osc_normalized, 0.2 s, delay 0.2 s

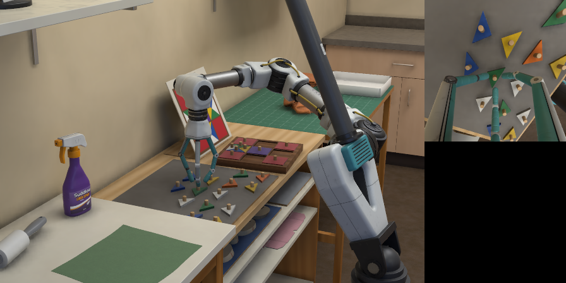R 594 43 809, 0 0 -100, -100 -3 0, 35, tips 0 -24 199, 20 12 199, -21 12 199. Base. Camera -508 1644 1590, 52 -79 -32, -84 -55 0

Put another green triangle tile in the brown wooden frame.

[0.001, 0.005, -0.023, 0.000, 0.000, 0.000, 0.86, 0.000, -0.013, -0.006, 0.009, 0.004, -0.006, -0.012, 0.005, -0.006, 0.000, 0.000, 0.000]
